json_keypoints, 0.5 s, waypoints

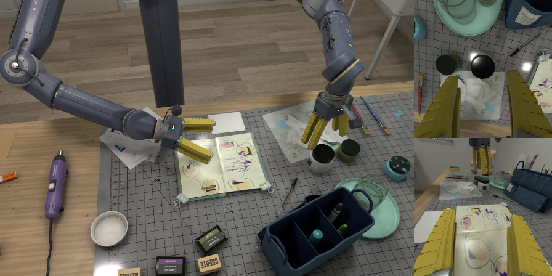R 616 -13 85, 41 87 -26, 91 -42 0, 100. L 741 300 114, 15 0 -99, 10 -99 1, 92. Camera 1189 -251 891, -58 22 -79, 35 94 1
{"right": {"points": [566.7, -118.0, 115.9, 561.4, 12.4, 84.7, 670.2, -38.6, 84.6]}, "left": {"points": [723.1, 300.3, 232.5, 746.4, 244.5, 114.6, 734.7, 356.2, 112.9]}}

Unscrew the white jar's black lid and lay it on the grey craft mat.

{"right": {"points": [566.8, -118.1, 116.1, 561.5, 12.3, 84.7, 670.3, -38.7, 84.7]}, "left": {"points": [728.6, 298.9, 228.2, 749.1, 244.1, 109.4, 739.4, 355.8, 109.1]}}
